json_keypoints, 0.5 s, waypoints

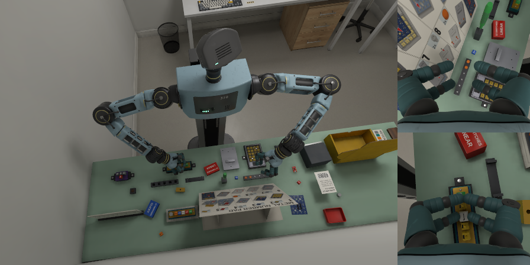R 265 -205 860, 7 60 -80, 99 -12 0, 0, tips 19 -6 108, 19 7 108, -19 14 108, -19 -14 109. L 382 184 989, 20 -58 -79, -94 -33 0, 29, tips 19 22 109, 19 -23 109, -19 -22 109, -19 23 109. Base. Camera 677 -94 2055, -46 0 -89, 12 99 -6
{"right": {"points": [255.6, -276.6, 955.4, 254.6, -203.6, 859.6, 274.4, -206.1, 859.6], "thumb": [18.6, -6.5, 108.3], "index": [18.6, 7.2, 108.1], "middle": [-18.6, 13.8, 108.2], "ring": [-18.6, -14.0, 108.5]}, "left": {"points": [357.6, 253.3, 1083.2, 359.0, 175.7, 988.5, 405.2, 192.0, 988.5], "thumb": [18.6, 22.5, 108.9], "index": [18.6, -22.7, 109.1], "middle": [-18.6, -22.4, 109.0], "ring": [-18.6, 22.5, 109.1]}, "base": [0.0, 0.0, 0.000]}

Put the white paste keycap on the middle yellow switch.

{"right": {"points": [255.4, -276.6, 960.0, 244.0, -202.4, 864.2, 284.7, -207.3, 864.3], "thumb": [18.6, -19.1, 109.3], "index": [18.6, 19.0, 109.3], "middle": [-18.6, 19.4, 109.2], "ring": [-18.6, -19.6, 109.5]}, "left": {"points": [357.7, 253.4, 1083.0, 359.2, 175.6, 988.4, 405.4, 192.0, 988.4], "thumb": [18.6, 22.2, 109.0], "index": [18.6, -22.9, 109.3], "middle": [-18.6, -22.1, 109.1], "ring": [-18.6, 22.4, 109.3]}, "base": [-0.2, -0.2, 0.000]}
